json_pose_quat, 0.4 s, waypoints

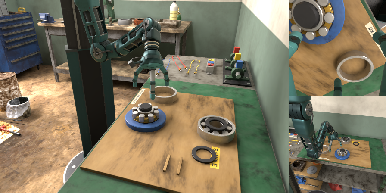R 344 213 118, 0 0 -100, -96 28 0, 143, tips 0 -80 152, 69 40 152, -69 40 152. Base. Camera 1130 -70 502, -85 27 -46, 31 95 -1
{"arm": {"position": [0.344, 0.213, 0.118], "rotation": [0.001, -0.601, 0.799, -0.002], "gripper": 0.143, "thumb": [0.000, -0.080, 0.152], "index": [0.069, 0.040, 0.152], "middle": [-0.069, 0.040, 0.152]}, "base": [0.000, 0.000, 0.000]}

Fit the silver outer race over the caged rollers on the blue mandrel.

{"arm": {"position": [0.257, 0.304, 0.071], "rotation": [0.000, -0.646, 0.763, -0.001], "gripper": 0.148, "thumb": [0.000, -0.085, 0.152], "index": [0.073, 0.042, 0.152], "middle": [-0.073, 0.042, 0.152]}}
